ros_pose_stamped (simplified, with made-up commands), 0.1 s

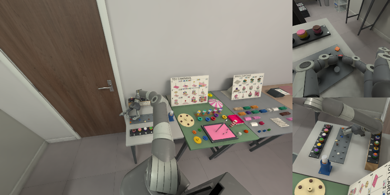R 603 -85 15, -45 67 -59, 83 56 0, 9, tips 0 -20 158, 30 112 167, 0 12 161, -30 116 164. Camera 12 111 826, 63 -41 -66, -54 -84 0
pose: {position: {x: 0.6034, y: -0.0850, z: 0.0147}, orientation: {x: -0.419, y: -0.787, z: -0.211, w: 0.400}}
gripper: {position: 0.0093}
thumb: {thumb_x: 0.0000, thumb_y: -0.0202, thumb_z: 0.1580}
index: {index_x: 0.0303, index_y: 0.1119, index_z: 0.1674}
middle: {middle_x: 0.0000, middle_y: 0.0125, middle_z: 0.1608}
ring: {ring_x: -0.0303, ring_y: 0.1160, ring_z: 0.1641}

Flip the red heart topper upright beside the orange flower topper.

pose: {position: {x: 0.6035, y: -0.0851, z: 0.0332}, orientation: {x: -0.423, y: -0.801, z: -0.196, w: 0.376}}
gripper: {position: 0.0204}
thumb: {thumb_x: 0.0000, thumb_y: -0.0272, thumb_z: 0.1579}
index: {index_x: 0.0303, index_y: 0.1181, index_z: 0.1623}
middle: {middle_x: 0.0000, middle_y: 0.0215, middle_z: 0.1608}
ring: {ring_x: -0.0303, ring_y: 0.1179, ring_z: 0.1627}
